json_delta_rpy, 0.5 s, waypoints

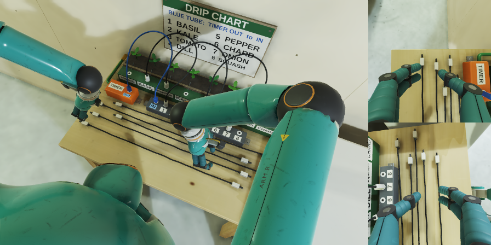R 391 -132 825, 5 -39 -92, -100 0 -6, 34, tips 0 -26 145, 12 25 146, -12 25 147. L 388 321 826, 5 38 -92, 100 -7 2, 34, tips 0 26 145, 12 -25 147, -12 -25 147. Base. Camera 91 -140 1567, 45 15 -88, 38 -92 3

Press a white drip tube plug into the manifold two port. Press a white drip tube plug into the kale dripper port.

{"right": {"position": {"x": -18.2, "y": -100.7, "z": -39.4}, "rotation": {"roll": -16.5, "pitch": 15.9, "yaw": 12.2}, "thumb": {"thumb_x": 0.0, "thumb_y": -0.2, "thumb_z": 0.0}, "index": {"index_x": 0.0, "index_y": 0.1, "index_z": 0.0}, "middle": {"middle_x": 0.0, "middle_y": -0.3, "middle_z": -0.1}}, "left": {"position": {"x": -18.1, "y": 22.2, "z": -42.0}, "rotation": {"roll": 17.7, "pitch": 12.9, "yaw": -10.2}, "thumb": {"thumb_x": 0.0, "thumb_y": -0.7, "thumb_z": 0.4}, "index": {"index_x": 0.0, "index_y": -0.3, "index_z": 0.1}, "middle": {"middle_x": 0.0, "middle_y": -0.5, "middle_z": 0.2}}}
